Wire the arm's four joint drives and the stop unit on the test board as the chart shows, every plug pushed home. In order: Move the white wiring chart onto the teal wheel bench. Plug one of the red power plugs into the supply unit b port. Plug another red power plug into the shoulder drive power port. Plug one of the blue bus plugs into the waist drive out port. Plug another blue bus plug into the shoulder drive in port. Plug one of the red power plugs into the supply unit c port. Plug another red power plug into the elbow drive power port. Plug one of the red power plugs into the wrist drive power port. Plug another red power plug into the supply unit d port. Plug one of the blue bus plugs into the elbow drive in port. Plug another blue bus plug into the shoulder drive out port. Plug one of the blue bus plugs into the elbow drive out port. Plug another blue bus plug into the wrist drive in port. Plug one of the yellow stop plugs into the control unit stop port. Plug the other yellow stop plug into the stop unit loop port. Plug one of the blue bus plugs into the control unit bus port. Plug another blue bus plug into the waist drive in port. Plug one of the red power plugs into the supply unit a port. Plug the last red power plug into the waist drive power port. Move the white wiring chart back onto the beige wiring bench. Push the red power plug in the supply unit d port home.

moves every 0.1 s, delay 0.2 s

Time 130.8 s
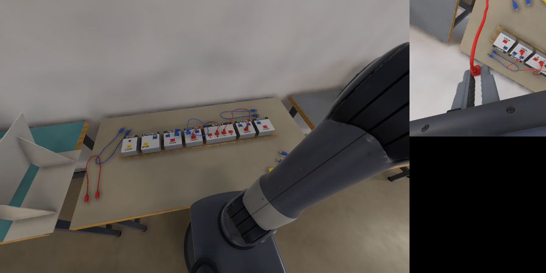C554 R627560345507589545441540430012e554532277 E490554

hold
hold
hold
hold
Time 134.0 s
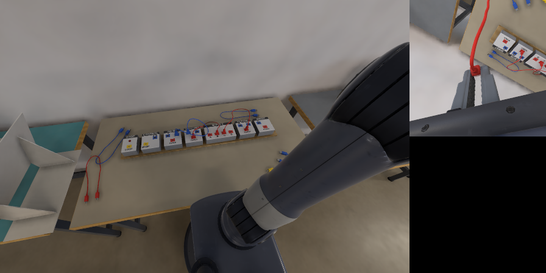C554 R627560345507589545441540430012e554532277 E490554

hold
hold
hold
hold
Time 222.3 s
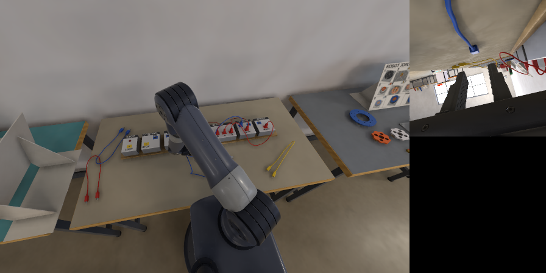C555 R522685348589545507492500600032e483576325 E490554

R528515501
R520513500
R512511500
R507508500
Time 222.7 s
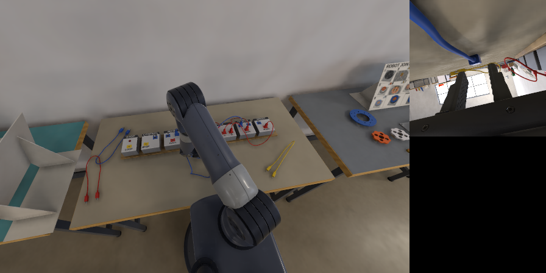C555 R534692348589545507493500600032e488581332 E490554

R504505500
R502504499
hold
hold
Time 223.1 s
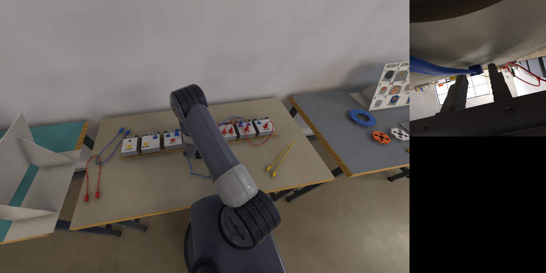C555 R537695348589545507493500600032e490584335 E490554

R501499500
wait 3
R501500499500500500468
hold
hold
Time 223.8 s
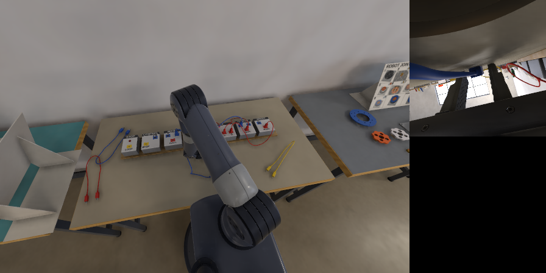C555 R537695348589545507493500600032e489585335 E490554

hold
hold
hold
R501493500
R501482501500500501500
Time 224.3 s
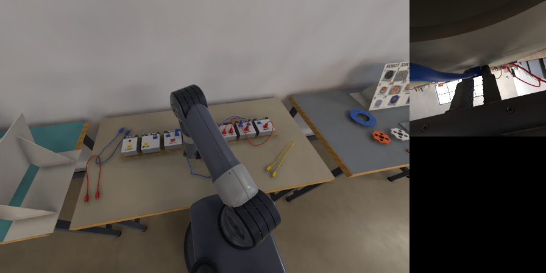C555 R537695348589545507493500600015e489585335 E490554

R502475501500503504500
R503472502500509509500
R504473503500512513500
R505473504500513514500
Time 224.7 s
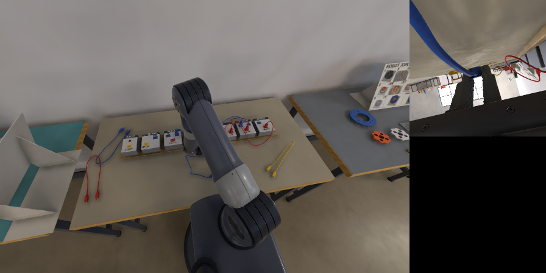C555 R537687349587549504496499600015e492578333 E490554

R505474505501513514500
R505475506502513513500
R506475506502513513500
R506475507503513513500
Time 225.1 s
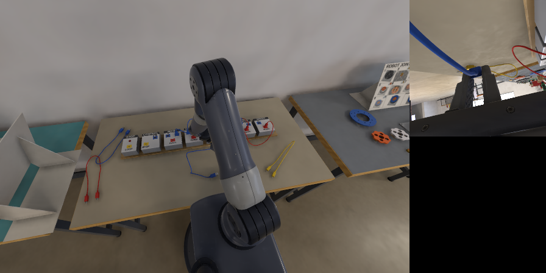C555 R539676351574567489516499599015e506561327 E490554

R507476509504513513500
R508477510504513513500
R509478512505513513500
R510479514506513513500
